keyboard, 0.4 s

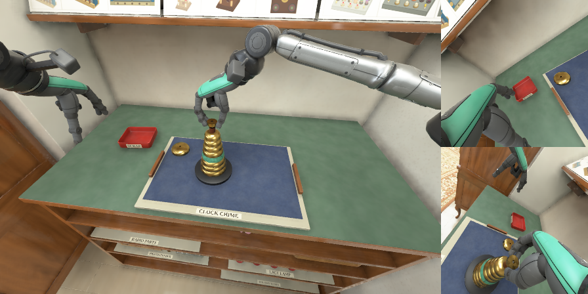R -20 267 392, 1 100 -1, -92 1 38, 23, tips 17 28 124, 24 65 125, 6 66 125, -9 40 58, -22 40 52. L -323 251 359, -1 100 0, 5 0 -100, 96, tips 15 12 123, 24 -105 124, 6 -106 125, -10 -40 66, -21 -39 60. Base. Camera 484, 0 68 74, 100 -1 0

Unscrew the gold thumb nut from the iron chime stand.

R> d1 r2 e41 z8 thumb 0 -3 0 index 0 4 0 middle 0 4 0
